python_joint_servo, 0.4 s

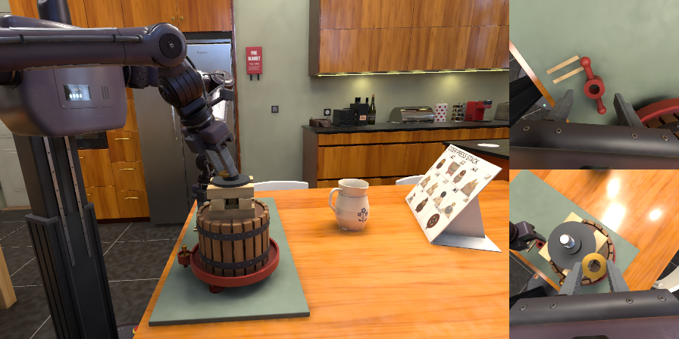R joints 83 28 -81 93 -69 -4 -97, 530 23 1105, 16 43 -89, 94 -35 0, 38. L joints 80 50 -125 111 -51 -21 52, 340 221 862, 0 0 -100, 100 -7 0, 64. Torso joints 864. Base. Camera 854 -511 1265, -41 88 -25, 91 41 -3
right.servo_j([1.440, 0.490, -1.411, 1.626, -1.197, -0.062, -1.688])
right.gripper.move(0.038)
left.servo_j([1.392, 0.874, -2.178, 1.943, -0.893, -0.359, 0.909])
left.gripper.move(0.064)
torso.move(0.864)
base.move(0.000, 0.000, 0.000)

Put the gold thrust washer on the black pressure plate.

right.servo_j([1.483, 0.340, -1.391, 1.624, -1.249, -0.122, -1.489])
right.gripper.move(0.028)
left.servo_j([1.392, 0.873, -2.178, 1.943, -0.893, -0.359, 0.910])
